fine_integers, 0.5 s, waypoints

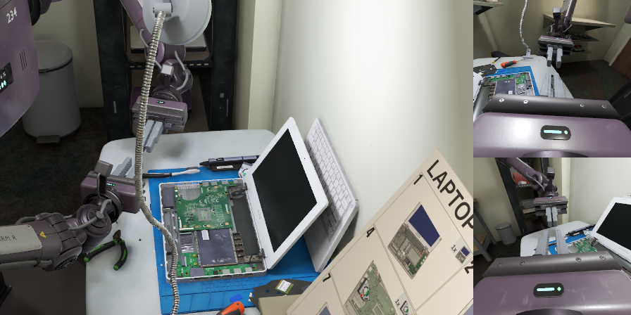R 341 34 169, 4 100 -6, 100 -4 0, 13. L 345 106 171, -1 -98 -21, -100 0 2, 4. Base. Camera 718 -893 916, -14 79 -59, 98 21 4
34091,3353,16912,-12846,-12353,-12127,1348,34515,10573,17106,13674,-13520,10822,360,0,0,0

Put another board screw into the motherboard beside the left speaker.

34746,2466,12682,-17131,-16132,-8570,1349,36361,12709,13293,18741,-15790,7401,383,9,5,4
